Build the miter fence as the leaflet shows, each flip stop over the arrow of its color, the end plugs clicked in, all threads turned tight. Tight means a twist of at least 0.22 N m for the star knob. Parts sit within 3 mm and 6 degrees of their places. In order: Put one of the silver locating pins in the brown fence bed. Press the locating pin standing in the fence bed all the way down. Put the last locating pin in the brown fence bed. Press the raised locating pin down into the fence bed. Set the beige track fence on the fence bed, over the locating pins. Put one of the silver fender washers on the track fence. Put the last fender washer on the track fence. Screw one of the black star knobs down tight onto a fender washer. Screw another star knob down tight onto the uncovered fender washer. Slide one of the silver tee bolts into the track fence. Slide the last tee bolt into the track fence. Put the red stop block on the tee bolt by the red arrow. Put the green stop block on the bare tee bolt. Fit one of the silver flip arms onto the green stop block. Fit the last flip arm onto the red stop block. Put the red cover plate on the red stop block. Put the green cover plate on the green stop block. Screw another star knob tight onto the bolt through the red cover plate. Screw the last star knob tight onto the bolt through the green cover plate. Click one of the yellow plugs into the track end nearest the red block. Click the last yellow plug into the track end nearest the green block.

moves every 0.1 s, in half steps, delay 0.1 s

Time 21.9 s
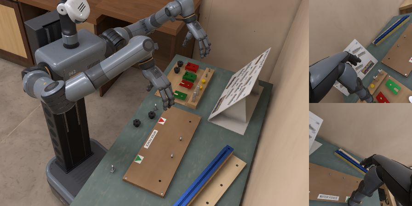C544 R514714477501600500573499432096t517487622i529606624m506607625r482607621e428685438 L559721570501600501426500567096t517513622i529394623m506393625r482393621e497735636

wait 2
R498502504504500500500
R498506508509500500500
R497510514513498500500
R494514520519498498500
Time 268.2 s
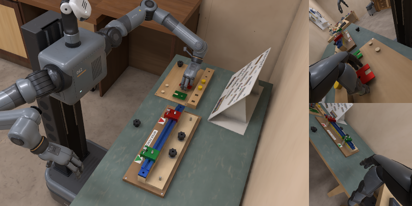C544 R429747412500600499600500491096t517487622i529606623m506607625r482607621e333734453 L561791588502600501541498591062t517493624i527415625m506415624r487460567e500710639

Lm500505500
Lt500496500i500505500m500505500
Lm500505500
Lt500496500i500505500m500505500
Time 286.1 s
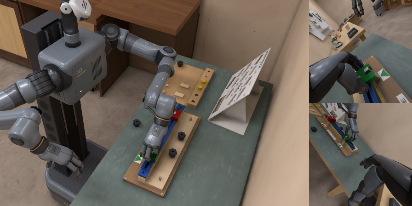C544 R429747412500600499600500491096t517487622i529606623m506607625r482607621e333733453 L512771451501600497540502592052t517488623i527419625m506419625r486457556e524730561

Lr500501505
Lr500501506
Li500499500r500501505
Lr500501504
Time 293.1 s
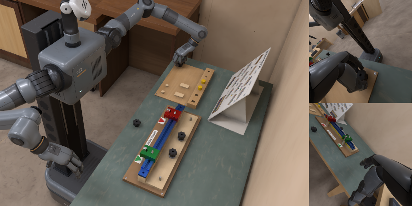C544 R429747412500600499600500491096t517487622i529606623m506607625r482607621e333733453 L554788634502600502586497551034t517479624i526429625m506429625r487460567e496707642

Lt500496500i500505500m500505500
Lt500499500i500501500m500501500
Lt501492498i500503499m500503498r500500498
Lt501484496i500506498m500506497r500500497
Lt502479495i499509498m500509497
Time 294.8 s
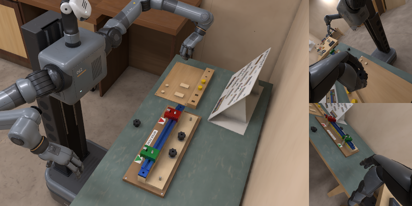C544 R429747412500600499600500491096t517487622i529606623m506607625r482607621e333733453 L558756607502600502569497573027t517475623i525431625m506432625r487459557e494698640

L507494391498466499500
L501498388498466499500
L497500388498468499500
L492502390498466499500e513508493
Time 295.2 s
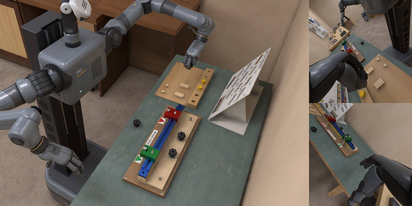C544 R429747412500600499600500491096t517487622i529606623m506607625r482607621e333733453 L560755583501600502548498588027t517476623i525432624m506432625r486458557e497701640

L487502390498466499500
L480502391498466499500
L475502392498466499500
L472502393499466497500
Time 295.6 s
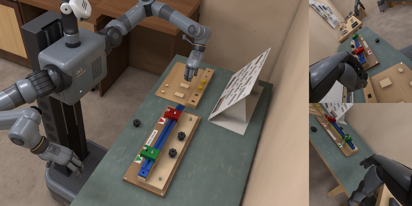C544 R429747412500600499600500491096t517487622i529606623m506607625r482607621e333734453 L557755559501600502524498597027t517476623i525432624m506432625r486458557e500704638

L468502396499466497500
L465502394498466499500
L461502397498468499500
L458502397499468497500
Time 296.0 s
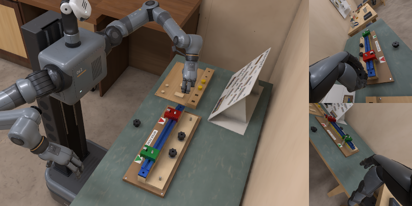C544 R429747412500600499600500491096t517487622i529606623m506607625r482607621e333734453 L550755536500600501499499600027t517476623i525432624m506432625r486458557e506710634

L459504400499468497500
L462508413496472498500
L469516434496480498500
L483520464498488499500
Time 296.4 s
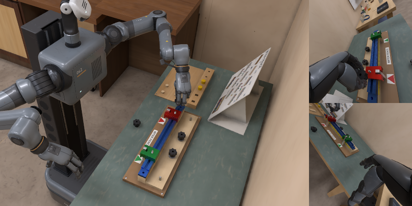C544 R429747412500600499600500491096t517487622i529606623m506607625r482607621e333734453 L542756515500600501476499597027t517476623i525432624m506432625r486458557e515717624

L495520488
hold
hold
L500502500
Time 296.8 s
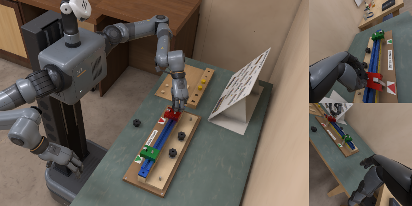C544 R429747412500600499600500491096t517487622i529606623m506607625r482607621e333734453 L540760510500600500471500596027t517476623i525432624m506432625r486458557e517721621

L500502500
hold
hold
L500500500498500499500
L500502500
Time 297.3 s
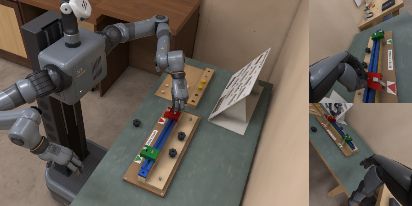C544 R429747412500600499600500491096t517487622i529606623m506607625r482607621e333734453 L540760510501600500471500596027t517476623i525432624m506432625r486458557e517721621

hold
hold
L500500500
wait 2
L500504500499500497500
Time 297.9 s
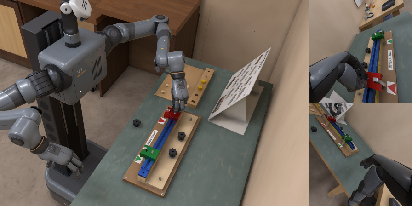C544 R429747412500600499600500491096t517487622i529606623m506607625r482607621e333734453 L540761510501600499471501596027t517476623i525432624m506432625r486458557e517721621

L499506497
L498508499
L500510500
hold
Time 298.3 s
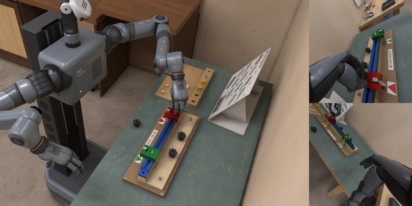C544 R429747412500600499600500491096t517487622i529606623m506607625r482607621e333734453 L540762510502600499471501596027t517476623i525432624m506432625r486458557e517722621

hold
hold
L500502500499500502500e500494500
L501506498
L500506500
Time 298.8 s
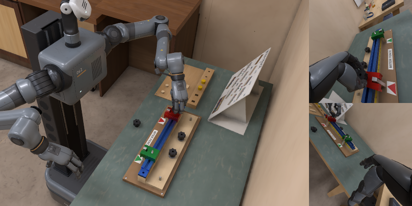C544 R429747412500600499600500491096t517487622i529606623m506607625r482607621e333734453 L540763510502600499471502596027t517476623i525432624m506432625r486458557e517722621

L500506500500504500500
L500504500500524500500
L500502500500550500500
L502502501500574500500
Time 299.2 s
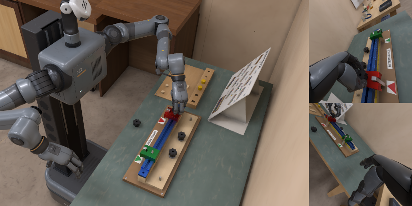C544 R429747412500600499600500491096t517487622i529606623m506607625r482607621e333734453 L540764510501600499479502598027t517476623i525432624m506433624r486458557e517722621

L502502501500590500500
L502502501500598500500
L502502501500600500500t500482496
L500500500502600501500
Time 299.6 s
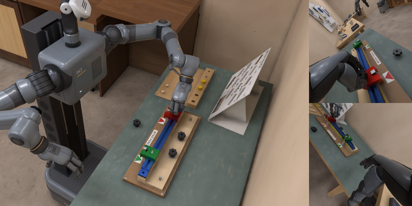C544 R429747412500600499600500491096t517487622i529606623m506607625r482607621e333734453 L540764510501600498540502592027t517476623i525432624m506433624r486458557e521725613

L501500498503598499500
L501502498501584498500
L500502500500564500500
L502500501502536501500
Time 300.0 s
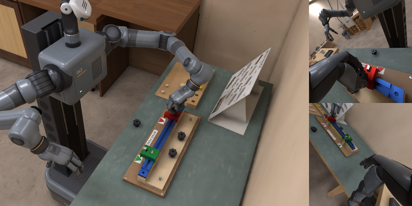C544 R429747412500600499600500491096t517487622i529606623m506607625r482607621e333734453 L540764510499600498590502544027t517476623i525432624m506433624r486458557e526729595

hold
L500502500501502498500
hold
hold
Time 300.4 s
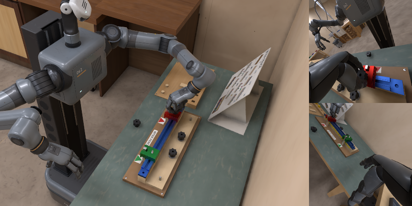C544 R429747412500600499600500491096t517487622i529606623m506607625r482607621e333734453 L540764510498600498596502529027t517476624i525432624m506433624r486458557e527729590

Lt500486497i500507499m500507498
L497502496502498501500t500495499i500502499m500502499
L493502483501494498500t500501500i500499500m500499500
L489502469501490498500t500501500i500499500m500499500e502494488
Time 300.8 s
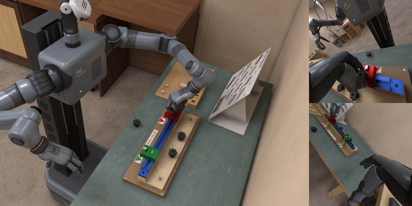C544 R429747412500600499600500491096t517487622i529606623m506607625r482607621e333734453 L539764509499600499595502530028t517476624i525431624m506433625r486458557e527729590

L478500459501484498500t500501500i500498500m500497500
L467500458500478500500t500500499i500497500m500497500
L457500473500476500500t500501499i501494500m500493500r500501502
L458498494500474500500t501503499m500493500r500501505
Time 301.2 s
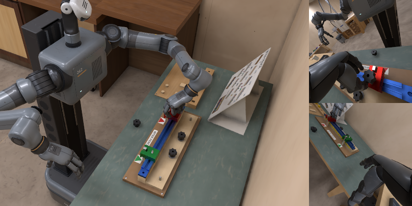C544 R430748412500600499600500491096t517487622i529606623m506607625r482607621e333733453 L536765502500600499591501541035t516481624i526429624m506430624r486458557e527729588

L466498514500474500500t501503500i500496500r500502506
L476500528499474502500i500498500r500502506
L498500539500472500500t505503501r500501505
L516502542500472500500t505505501r500500504
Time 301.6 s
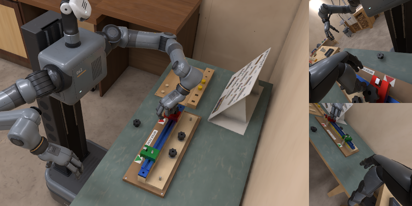C544 R429748412500600500600500491096t517487622i529606623m506607625r482607621e333733453 L528764502500600500583500556041t513481623i526424624m506424624r487460563e526729596

R503498504 L537504533500472500500t504508501
L551504515500472500500t501509501
L549502487500474500500
L539500468500476500500t498503500e506494483
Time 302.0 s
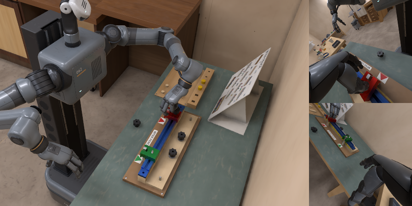C544 R429747413500600499600500491096t517487622i529606623m506607625r482607621e333733453 L534764509500600500569500572045t520485624i526424624m506423624r487460566e524728605

L520498456500476500500t498500500
R496500498 L503498454500476500500t497497500
L484500460498474499500t498495500
L470502471498474499500t499492500
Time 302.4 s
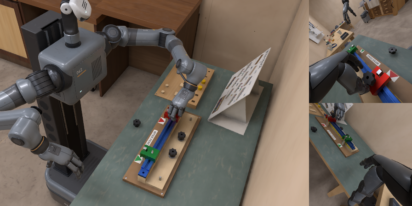C544 R429747412500600499600500491096t517487622i529606623m506607625r482607621e333734453 L540764501500600500555500584051t517491624i526424624m506423624r487460566e525728600

L463500492500474500500t501491500
L464500513500474500500t503493500
L473502531500474500500
L490502542500474500500t506501500
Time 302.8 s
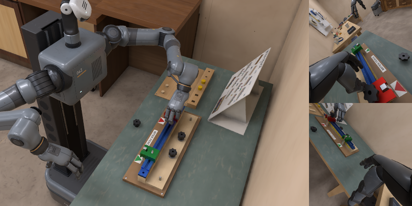C544 R429748412500600499600500491096t517487622i529606623m506607625r482607621e333734453 L534764498500600500538500593040t513479623i526424624m506423624r487460566e524727604

L513504545500474500500t504506501
R504498505 L534504538500474500500t502509501
L548504520500474500500t498511501
L554504501500474500500t496510500
